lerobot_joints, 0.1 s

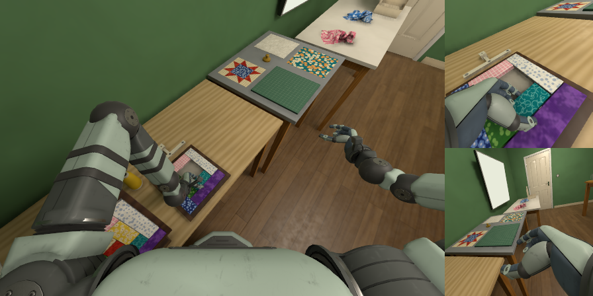R joints 150 65 -25 120 -38 29 -11, 499 -380 255, 68 57 -46, 65 -76 0, 34, tips 13 7 105, 13 71 106, 5 36 62, -8 34 55. L joints 95 6 17 118 11 59 47, 397 105 27, 15 -55 -82, -79 -56 23, 33, tips 13 -8 104, 13 -71 106, 6 -37 62, -9 -34 55. Torso joints 811. Base. Head 0 58. Camera 123 -2 749, 53 0 -85, 0 -100 0
{"right_j1.pos": 149.6, "right_j2.pos": 64.9, "right_j3.pos": -24.9, "right_j4.pos": 120.4, "right_j5.pos": -38.3, "right_j6.pos": 28.9, "right_j7.pos": -11.0, "right_grip.pos": 42, "right_thumb_x.pos": 12.7, "right_thumb_y.pos": 7.5, "right_thumb_z.pos": 104.6, "right_index_x.pos": 12.7, "right_index_y.pos": 70.9, "right_index_z.pos": 105.6, "right_middle_x.pos": 5.2, "right_middle_y.pos": 36.4, "right_middle_z.pos": 62.4, "right_ring_x.pos": -8.2, "right_ring_y.pos": 34.1, "right_ring_z.pos": 55.3, "left_j1.pos": 94.8, "left_j2.pos": 5.8, "left_j3.pos": 17.0, "left_j4.pos": 118.0, "left_j5.pos": 10.8, "left_j6.pos": 58.8, "left_j7.pos": 47.2, "left_grip.pos": 42, "left_thumb_x.pos": 12.8, "left_thumb_y.pos": -7.7, "left_thumb_z.pos": 104.4, "left_index_x.pos": 12.6, "left_index_y.pos": -70.8, "left_index_z.pos": 105.6, "left_middle_x.pos": 5.6, "left_middle_y.pos": -36.7, "left_middle_z.pos": 61.9, "left_ring_x.pos": -8.5, "left_ring_y.pos": -33.6, "left_ring_z.pos": 55.2, "t1.pos": 811.0, "forward.pos": 0.0, "left.pos": 0.0, "turn_left.pos": 0.0, "pan.pos": 0.1, "tilt.pos": 58.1}

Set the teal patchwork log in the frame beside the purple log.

{"right_j1.pos": 149.6, "right_j2.pos": 64.9, "right_j3.pos": -24.9, "right_j4.pos": 120.4, "right_j5.pos": -38.3, "right_j6.pos": 28.9, "right_j7.pos": -11.0, "right_grip.pos": 41, "right_thumb_x.pos": 12.9, "right_thumb_y.pos": 8.2, "right_thumb_z.pos": 104.6, "right_index_x.pos": 13.0, "right_index_y.pos": 70.9, "right_index_z.pos": 105.6, "right_middle_x.pos": 5.2, "right_middle_y.pos": 36.4, "right_middle_z.pos": 62.6, "right_ring_x.pos": -8.2, "right_ring_y.pos": 34.1, "right_ring_z.pos": 55.4, "left_j1.pos": 94.4, "left_j2.pos": 5.9, "left_j3.pos": 18.0, "left_j4.pos": 118.4, "left_j5.pos": 12.3, "left_j6.pos": 59.5, "left_j7.pos": 47.9, "left_grip.pos": 41, "left_thumb_x.pos": 12.7, "left_thumb_y.pos": -7.7, "left_thumb_z.pos": 104.4, "left_index_x.pos": 12.6, "left_index_y.pos": -70.7, "left_index_z.pos": 105.6, "left_middle_x.pos": 5.6, "left_middle_y.pos": -36.4, "left_middle_z.pos": 61.4, "left_ring_x.pos": -8.5, "left_ring_y.pos": -33.6, "left_ring_z.pos": 55.1, "t1.pos": 811.0, "forward.pos": -0.2, "left.pos": 0.1, "turn_left.pos": 0.0, "pan.pos": 0.0, "tilt.pos": 58.0}
